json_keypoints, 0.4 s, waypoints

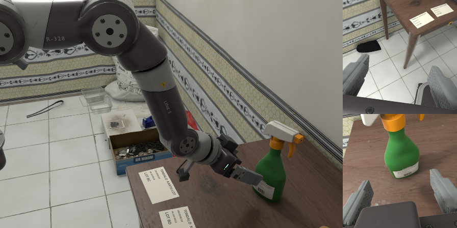R 442 -610 122, 62 -49 -62, -62 -78 0, 94. L 427 23 285, 17 -73 -67, -98 -15 -9, 94. Camera -202 -747 681, 74 39 -54, 47 -88 1
{"right": {"points": [367.8, -551.4, 196.1, 477.4, -565.6, 122.3, 406.4, -654.8, 122.1]}, "left": {"points": [406.9, 109.9, 365.3, 371.3, 14.3, 280.2, 483.5, 31.0, 290.7]}}

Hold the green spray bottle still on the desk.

{"right": {"points": [401.2, -586.0, 161.0, 510.9, -600.6, 87.5, 439.9, -689.7, 87.6]}, "left": {"points": [407.3, 109.4, 365.0, 371.7, 13.8, 280.0, 483.9, 30.5, 290.6]}}
